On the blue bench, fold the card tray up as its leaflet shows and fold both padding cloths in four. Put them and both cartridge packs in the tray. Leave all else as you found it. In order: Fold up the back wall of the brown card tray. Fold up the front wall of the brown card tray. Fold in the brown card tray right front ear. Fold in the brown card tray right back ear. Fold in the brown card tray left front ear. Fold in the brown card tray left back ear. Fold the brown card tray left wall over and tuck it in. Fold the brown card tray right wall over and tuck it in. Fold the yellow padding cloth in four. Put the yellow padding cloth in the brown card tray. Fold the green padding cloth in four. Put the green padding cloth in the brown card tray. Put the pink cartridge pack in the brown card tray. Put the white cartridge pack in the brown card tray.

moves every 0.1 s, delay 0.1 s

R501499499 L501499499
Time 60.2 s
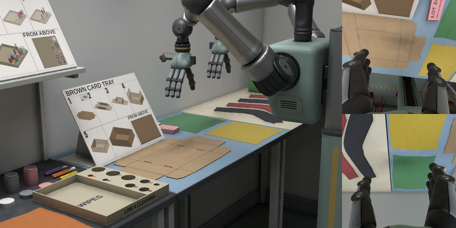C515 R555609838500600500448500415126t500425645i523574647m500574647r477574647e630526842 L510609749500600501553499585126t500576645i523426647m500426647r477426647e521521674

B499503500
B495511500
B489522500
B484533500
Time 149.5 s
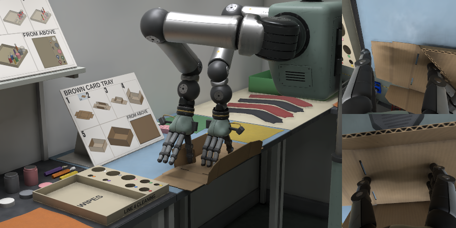C515 R543662703500600499441499419126t500424645i523574646m500574646r477574646e560542758 L504653677484596478556528578126t500576645i523427649m500426647r477427649e490539642

L500499499
Rm500498502 L499499492
Rt500507502r500497501 L498499485
L496499481
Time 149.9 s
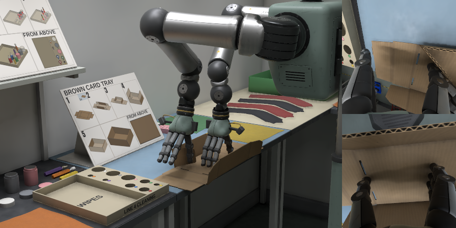C515 R543662703500600499441499419126t500424645i523574646m500574646r477574647e560542758 L504653675484596478556528578126t500576644i523427649m500426647r477427649e490538641

L494498482
Rm500497501 L491498484t500500501
L489497486
L487495488
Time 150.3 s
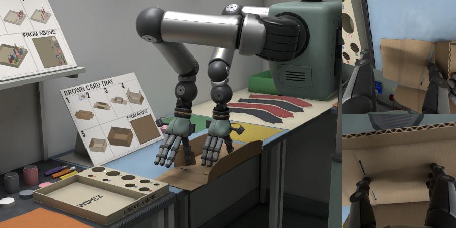C515 R543662703499600499441499419126t500424644i523574646m500574647r477574647e560542758 L501652668484596478556528578126t500576644i523427649m500426647r477427649e488537633

L487492489
Rt500507503m500497501 L492486488t500499500
L497480486
L502475484
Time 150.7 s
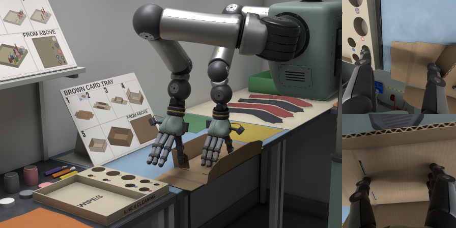C515 R543662703499600499441499419126t500424644i523574646m500574647r477574647e560542758 L496648662484596478556528578126t500576645i523427649m500426647r477427649e486534626

L506475482
L513482481
L522490481
L530496480e501497499
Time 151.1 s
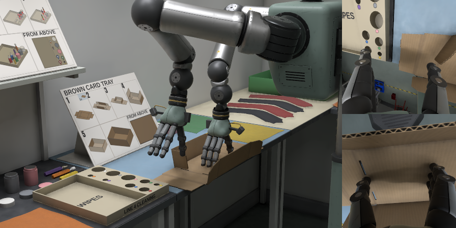C515 R543662703499600499441499419126t500424645i523574647m500574647r477574647e560542758 L499639654483596478556527578126t500575645i523427649m500426647r477427649e486527617

L534500479e500499502
Rt500507503 L537501479e501498509
Rt500507504 L536501479e502499513
L530501483e500508510
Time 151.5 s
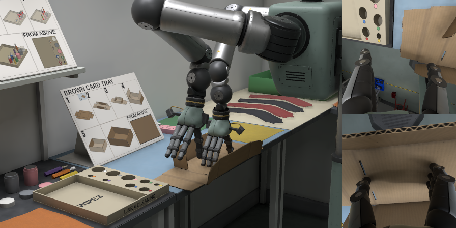C515 R543662703499600499441499419126t500424645i523574647m500574647r477574647e560542758 L513638645484596478556527578126t500575645i523427649m500426647r477427649e486526618

Rr500498501 L523502488499500499500e493537494
L512502494e493537489
L504501497e497518493
Le500503499
